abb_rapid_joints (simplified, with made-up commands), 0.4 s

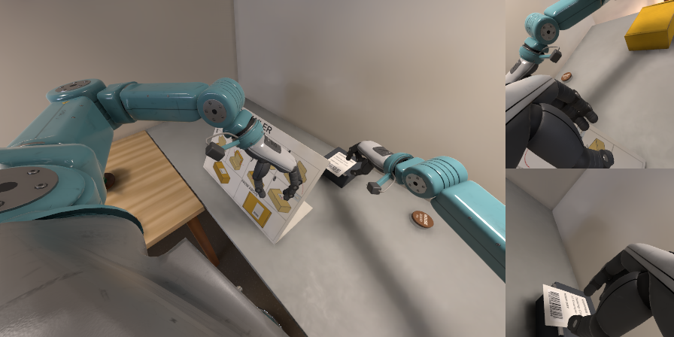R joints 72 17 -70 77 49 -37 16, 632 42 152, 27 27 -93, 65 66 38, 18, tips 15 24 124, 15 70 125, 6 44 74. L joints 79 69 -69 137 92 -58 15, 351 152 220, -18 -14 -97, -58 81 -1, 39, tips 15 -20 124, 21 -73 125, 4 -74 125. Torso joints 288. Base. Head 38 48. Camera 138 49 561, 53 41 -74, 62 -79 0
T_ROB_R: MoveAbsJ [71.9,16.8,-70.4,77.1,49.0,-36.8,16.3], v10, fine, tool0;
T_ROB_R: g_MoveTo 18.0;
T_ROB_R: Set_thumb [15.1,23.8,124.2];
T_ROB_R: Set_index [15.2,69.9,125.3];
T_ROB_R: Set_middle [6.2,43.6,74.5];
T_ROB_L: MoveAbsJ [79.4,69.3,-69.4,136.6,91.6,-57.5,15.0], v10, fine, tool0;
T_ROB_L: g_MoveTo 38.8;
T_ROB_L: Set_thumb [15.2,-19.8,124.4];
T_ROB_L: Set_index [21.1,-73.4,125.0];
T_ROB_L: Set_middle [4.0,-73.7,125.1];
Set_torso [287.9];
Set_base [0.0,0.0,0.0];
Set_head [38.0,48.0];

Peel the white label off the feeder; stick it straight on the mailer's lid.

T_ROB_R: MoveAbsJ [56.7,16.4,-61.9,84.3,17.8,-31.4,32.2], v200, fine, tool0;
T_ROB_R: g_MoveTo 14.2;
T_ROB_R: Set_thumb [15.6,28.3,123.7];
T_ROB_R: Set_index [15.7,65.4,124.8];
T_ROB_R: Set_middle [6.2,43.6,73.5];
T_ROB_L: MoveAbsJ [79.4,69.4,-69.4,136.7,91.6,-57.5,14.9], v10, fine, tool0;
T_ROB_L: g_MoveTo 39.0;
T_ROB_L: Set_thumb [14.8,-19.7,124.3];
T_ROB_L: Set_index [20.9,-73.3,124.9];
T_ROB_L: Set_middle [4.0,-73.8,125.1];
Set_base [0.2,0.3,0.0];
Set_head [37.9,48.0];
